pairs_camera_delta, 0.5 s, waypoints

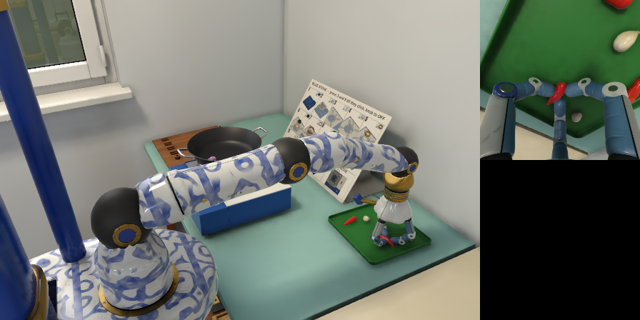R 402 221 1059, 5 87 50, 83 -31 46, 16, tips 0 -17 133, 14 8 133, -13 8 133. Base. Camera 738, -5 -87 -50

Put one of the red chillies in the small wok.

position x=+0 y=+4 z=+2 rotation rx=+0.0 ry=-0.2 rz=+0.1 grip=-15 thumb thumb_x=+0 thumb_y=+3 thumb_z=-2 index index_x=-5 index_y=-3 index_z=-4 middle middle_x=+5 middle_y=-3 middle_z=-4 | base forward=+0 left=+0 turn_left=+0.0
